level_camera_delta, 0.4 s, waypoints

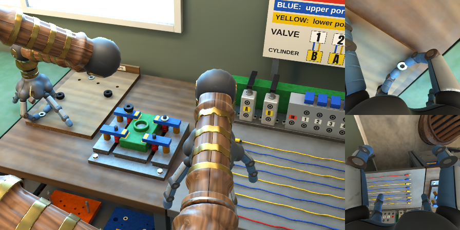R 71 730 659, 0 100 0, -34 0 94, 195, tips 0 -110 179, 109 0 179, 0 109 179, -109 0 179. L -523 934 1234, 0 100 0, -53 0 -85, 24, tips 0 22 163, 145 0 158, 0 -22 163, -146 0 157. Base. Camera 952, -2 61 79, 100 3 0

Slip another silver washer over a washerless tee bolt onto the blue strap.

R500500500 L500498500500500500482t500498498i494500505m500506497r506500505 B500500500
